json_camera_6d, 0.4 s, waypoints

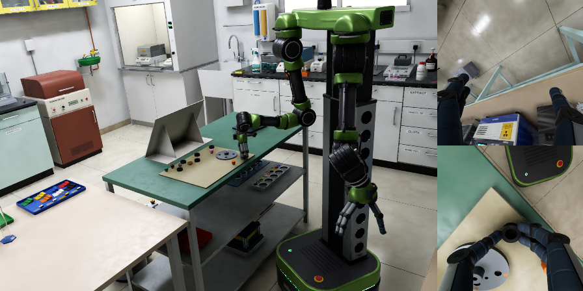R 135 54 2048, 10 92 37, 22 34 -91, 24, tips 0 -21 145, 12 20 147, -12 20 146. L 451 267 1166, -4 100 2, 98 3 18, 126, tips 0 75 145, 12 -74 147, -12 -74 147. Base. Camera 848, -9 -92 -37
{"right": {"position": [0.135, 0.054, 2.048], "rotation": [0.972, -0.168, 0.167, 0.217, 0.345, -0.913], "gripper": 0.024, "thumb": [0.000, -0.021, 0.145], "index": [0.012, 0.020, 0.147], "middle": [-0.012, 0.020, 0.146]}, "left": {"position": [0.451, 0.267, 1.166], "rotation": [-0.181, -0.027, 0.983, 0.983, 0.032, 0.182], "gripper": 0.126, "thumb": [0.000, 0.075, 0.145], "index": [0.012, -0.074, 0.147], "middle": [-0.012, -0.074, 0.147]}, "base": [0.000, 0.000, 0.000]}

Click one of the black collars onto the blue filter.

{"right": {"position": [0.142, 0.020, 2.079], "rotation": [0.986, -0.137, 0.099, 0.142, 0.358, -0.923], "gripper": 0.009, "thumb": [0.000, -0.012, 0.142], "index": [0.012, 0.011, 0.144], "middle": [-0.012, 0.013, 0.144]}, "left": {"position": [0.451, 0.267, 1.166], "rotation": [-0.181, -0.028, 0.983, 0.983, 0.032, 0.182], "gripper": 0.126, "thumb": [0.000, 0.075, 0.145], "index": [0.012, -0.074, 0.147], "middle": [-0.012, -0.074, 0.147]}, "base": [0.000, 0.000, 0.000]}
